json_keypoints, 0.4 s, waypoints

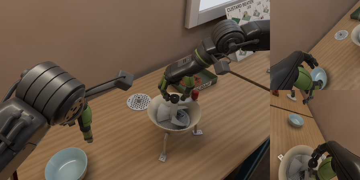R 478 -144 196, 3 2 -100, 71 70 4, 32, tips 14 24 124, 23 70 125, 6 70 126, -10 40 66, -21 39 59. L 481 139 247, 0 -1 -100, -98 21 0, 40, tips 15 -19 125, 24 -74 125, 6 -74 125, -10 -40 66, -21 -40 59. Base. Camera 161 183 590, 67 -39 -62, -55 -83 -7
{"right": {"points": [474.8, -147.1, 316.1, 459.9, -162.4, 195.3, 496.7, -126.3, 197.2], "thumb": [14.4, 23.6, 123.8], "index": [23.4, 70.0, 125.2], "middle": [6.4, 70.1, 125.6], "ring": [-9.8, 40.2, 66.1], "little": [-21.1, 39.3, 59.5]}, "left": {"points": [480.8, 140.1, 367.2, 451.5, 145.4, 247.2, 510.2, 132.7, 247.3], "thumb": [15.3, -19.1, 124.6], "index": [24.2, -74.3, 125.4], "middle": [6.5, -74.1, 125.1], "ring": [-9.9, -40.5, 66.1], "little": [-20.9, -39.5, 59.4]}, "base": [0.0, 0.0, 0.000]}

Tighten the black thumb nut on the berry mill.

{"right": {"points": [475.8, -147.1, 316.4, 467.0, -153.1, 196.0, 490.5, -137.5, 196.8], "thumb": [15.0, 32.5, 124.7], "index": [23.6, 67.9, 125.6], "middle": [6.4, 66.3, 125.9], "ring": [-9.9, 40.8, 64.9], "little": [-21.6, 39.6, 59.3]}, "left": {"points": [481.2, 140.0, 367.2, 451.5, 145.2, 247.2, 510.7, 132.5, 247.2], "thumb": [15.8, -18.9, 124.5], "index": [24.2, -74.3, 125.3], "middle": [6.4, -74.1, 125.0], "ring": [-10.0, -40.5, 66.0], "little": [-21.5, -39.3, 58.8]}, "base": [0.0, 0.2, 0.000]}
